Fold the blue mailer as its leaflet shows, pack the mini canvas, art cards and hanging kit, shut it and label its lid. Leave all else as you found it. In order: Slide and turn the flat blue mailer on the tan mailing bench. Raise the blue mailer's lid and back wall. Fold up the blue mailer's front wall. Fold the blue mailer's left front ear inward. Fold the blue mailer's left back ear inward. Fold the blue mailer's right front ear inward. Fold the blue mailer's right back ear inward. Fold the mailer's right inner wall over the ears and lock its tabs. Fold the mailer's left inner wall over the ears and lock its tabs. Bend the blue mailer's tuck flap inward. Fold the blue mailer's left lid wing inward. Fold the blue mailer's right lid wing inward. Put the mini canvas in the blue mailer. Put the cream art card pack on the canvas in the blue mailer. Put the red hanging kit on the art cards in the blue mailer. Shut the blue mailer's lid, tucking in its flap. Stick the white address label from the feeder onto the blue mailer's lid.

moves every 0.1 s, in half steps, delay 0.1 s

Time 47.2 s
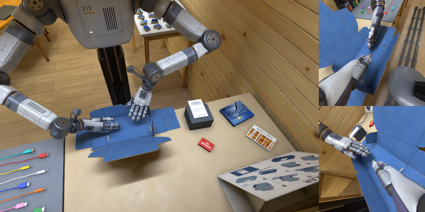C552 R430688381513536593582549470029t555604574i526643597m505653602r483645597l462625582e337624374 L474689400489590543537463585029t555396574i526357597m504346602r482356597l460377585e559626443

R495472494l477500487 L501550493
R488430493511502510500l477500487 L502538495
R459412497504506518500l484499489 L501522497
R433414508495508522500l507499505 Lr500500501
R413434517492506524500l516499509
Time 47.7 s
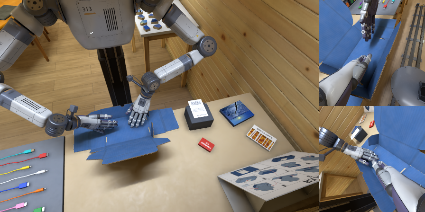C552 R427677380512534593578555470029t555604574i526643597m505653602r483645597l439625573e332617374 L474700398490591540538466586030t555396574i526357597m506345600r483355596l460377585e557631444

R409450523492504521500l516499509e426426544 L501508502m497503503
R402472531496502515500l508501501 Lr500502502
R400490541497502508500l506502498 Lm497504505r500503503
R397504554500500504500 Lr500502502
R406510563l502502498 Lm497504505
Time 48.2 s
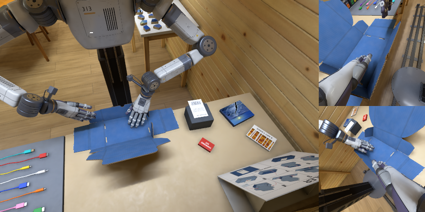C552 R404667387511542590567564463029t555604574i526643597m505653602r483645597l457623585e313600387 L474700398490592539538467587030t555396574i526357597m506345599r483354597l460377585e557631444

R431524577501498502500l500501498 Lm497505505
R460542583l500502498 Lm497505506
R493564570l501500500 Lm497505506r500502502
R522578542502500499500l500499501 Lm497506506
R554580505507504497500 Lm497506506
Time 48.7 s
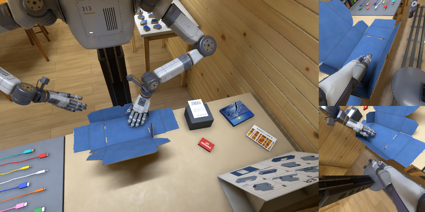C552 R389674406510542590567564463029t555604574i526643597m505653602r483645597l460624584e305594399 L473700398490592539538468587030t555396574i526357597m505345600r482355597l460377585e557631444

R570570484511508495500l500499501 Lm497506507
R551540482e536546460 Lm497506507
R523516491
Lm497507507
hold
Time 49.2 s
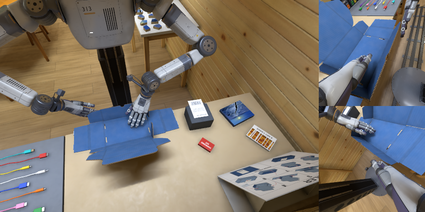C552 R401688405514536592567565464029t555604574i526643597m505653602r483645597l460623585e313607390 L473700398490592538538468587030t555396574i526357597m505346601r482355597l460377585e557631444

Lm496507507
hold
R498500496 Lm497507508
R488500484500498500500
R480498467500496500500
